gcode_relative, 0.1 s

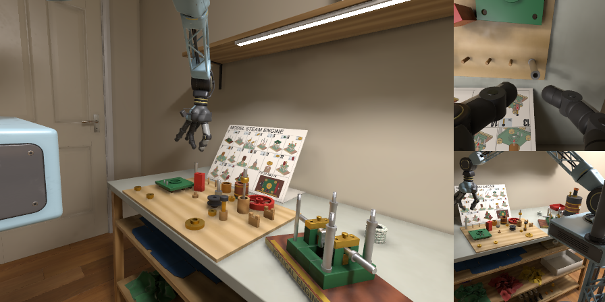R 771 408 971, 0 6 -100, 3 100 6, 28, tips 0 -27 176, 30 122 159, 0 25 178, -30 125 157. Camera 132 -349 1096, 73 66 -15, 68 -74 5

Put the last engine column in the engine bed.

G91 G1 X1.2 Y3.5 Z-8.5 A0.0 B0.0 C0.4 S28.0
